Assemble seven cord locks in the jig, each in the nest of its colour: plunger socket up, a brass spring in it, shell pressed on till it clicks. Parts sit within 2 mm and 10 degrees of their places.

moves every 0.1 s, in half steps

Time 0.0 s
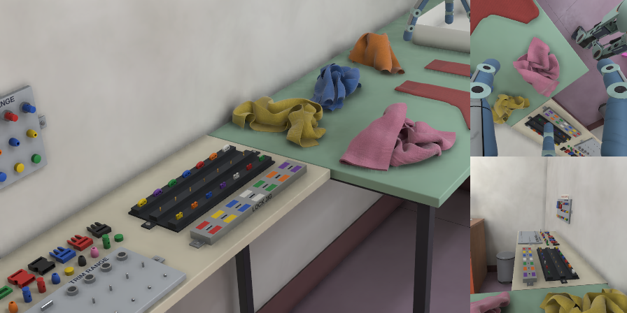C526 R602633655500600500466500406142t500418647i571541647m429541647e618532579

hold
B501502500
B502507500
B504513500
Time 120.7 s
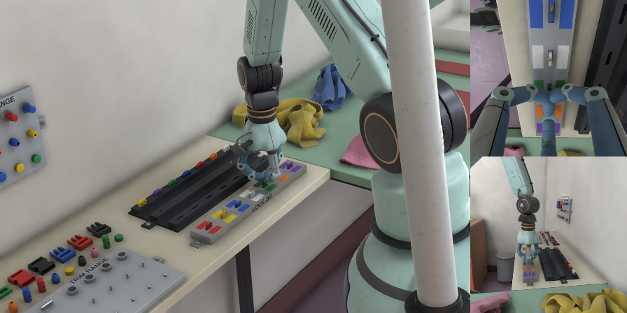C526 R503698619500600500460500592000t500494632i506505632m495503632e518561578

R500496500
Rt499508494i488492487m506497497
R501498497t499506496i489493490m504498499
R501502497t499506496
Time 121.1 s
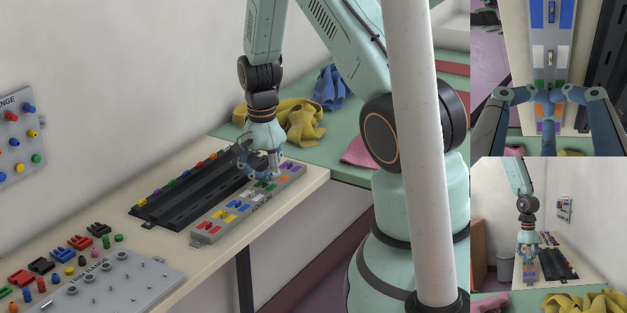C526 R503698619500600500460500592000t500494632i506505632m495503632e518560578

R500504500t499506495m504498498
R500504500t499506495
R500504500
hold
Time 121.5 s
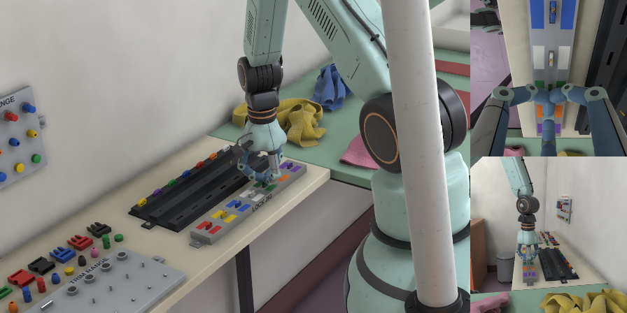C526 R503699619500600500460500592000t500494632i506505632m495503632e518561578

Rt499507495i489493489
Rt499508495i488492488m506497498
Rt499507495i489493489m505497498
Rt499508494i487492487m506496497
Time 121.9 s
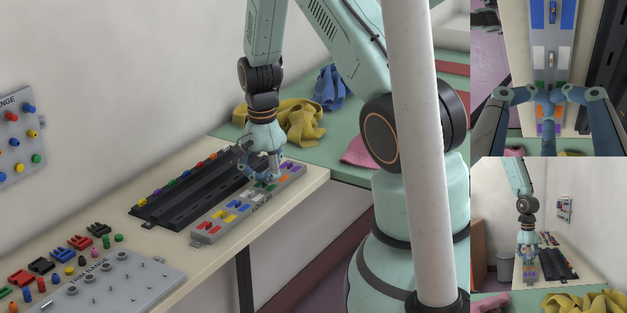C526 R503699619500600500460500592000t500494632i506505632m495503632e518561578

R500498500t499509494i486491486m508496496
R500494500t499509494
Rt499508495i488492488m506497498
R501498502t499506495i489493489m504498498
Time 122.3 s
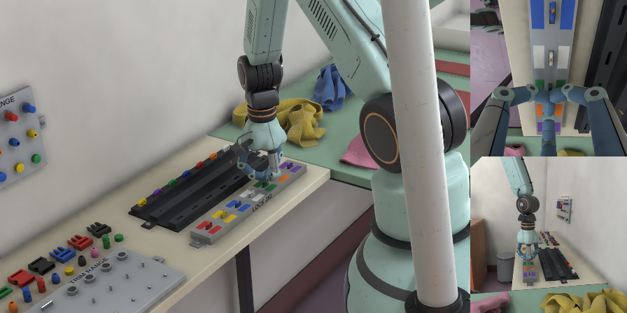C526 R503698619500600500460500592000t500495632i506505632m495503632e518560577

R501502502t499506495
R500504500t499506495
R500506500t499506495
hold
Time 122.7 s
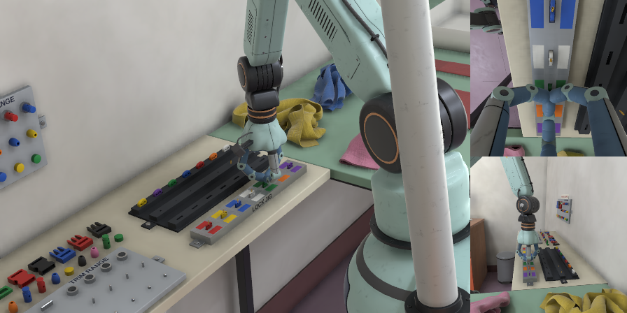C526 R503698619500600500460500592000t500494632i506505632m495503632e518561578

Rt499507495
Rt499508495i488492488m506497498
Rt499509494i486491487m507496497
R500504500t499509494i486491486m508495496
Rt499509494
R500500500t499509494
R500496500
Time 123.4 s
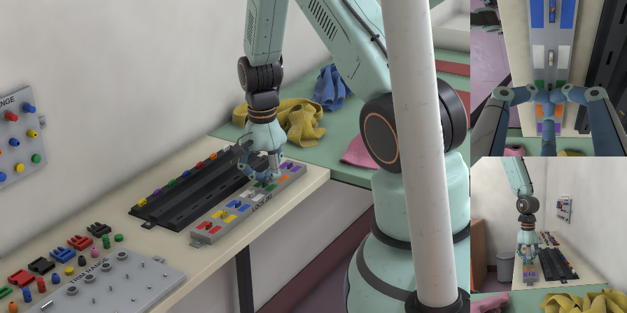C526 R503698619500600500460500592000t500495632i506505632m495503632e518561578

R499496503t499508494i488492487m506497497
R499496504t499506495i489493489m504498498
Rt499506495
R502502499t499506495
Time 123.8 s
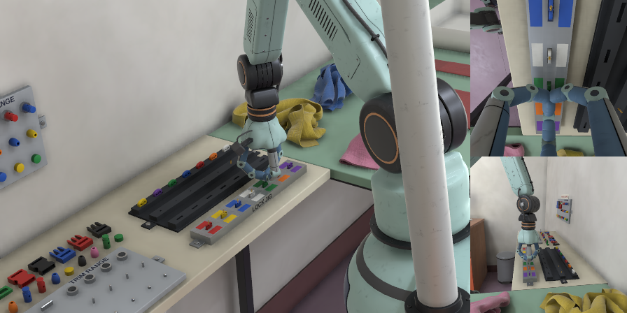C526 R503698620500600500460500592000t500495632i506505632m495504632e518560578

R502504499t499506496
R500504500
R500504500
R500504500
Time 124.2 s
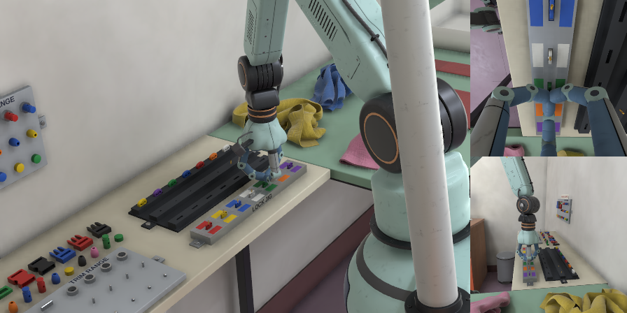C526 R503698620500600500460500592000t500495632i506505632m495504632e518561578

R500504500t499507495i488492488m505497498
Rt499508494i487491487m507496497
Rt499509494i486491486m508495496
Rt499509494
Rt499509494
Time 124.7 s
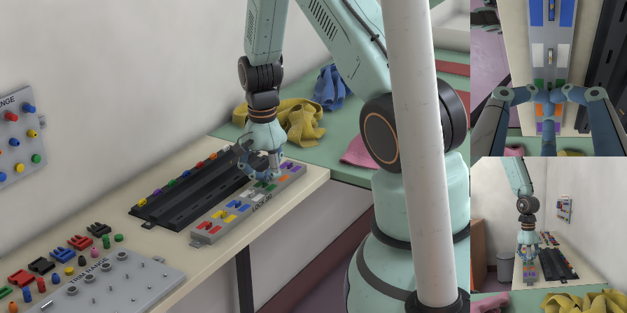C526 R503698620500600500460500592000t500495632i506505632m495504632e518561578

R500498500t499509494
R500494500
Rt499507494i488492487m506497497
Rt499506495i489493489m504497498
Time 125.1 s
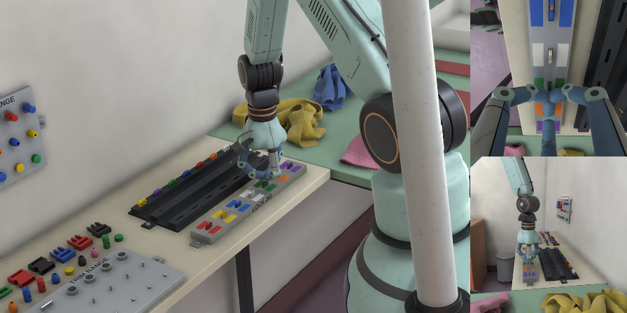C526 R503698620500600500460500592000t500495632i506505632m495504632e519560578

R498502501t499506495
R498506501t499506495
R500506500t499506495
R500504500
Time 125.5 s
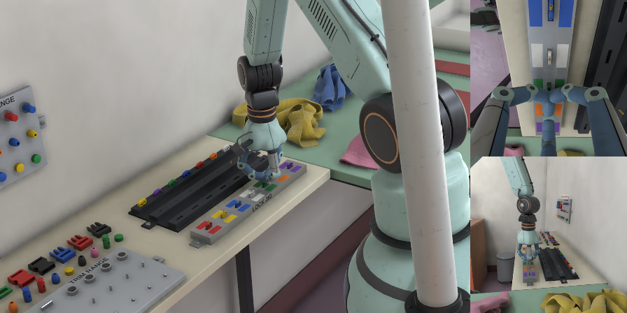C526 R503698620500600500460500592000t500494632i506505632m495503632e518561578

R500504500t499507495i488492488m505497498
Rt499508494i487492487m507496497
Rt499509494i486491486m508496496
Rt499509494
Rt499509494
R500500500t499509494
